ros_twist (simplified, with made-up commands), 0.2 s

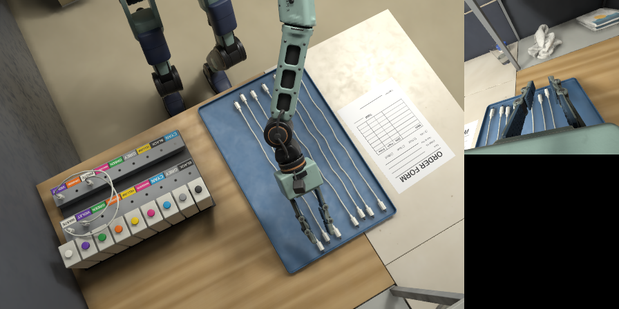R 846 15 108, 87 0 -50, -2 -100 -5, 36. Base. Camera 827 -225 1160, -23 12 -96, 45 89 0

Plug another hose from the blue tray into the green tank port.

twist: {linear: {x: 0.069, y: 0.008, z: -0.138}, angular: {x: -0.17, y: -0.18, z: 0.18}}
gripper: {position: 0.036}
cmd_vel: {linear: {x: 0.000, y: 0.000}, angular: {z: 0.00}}
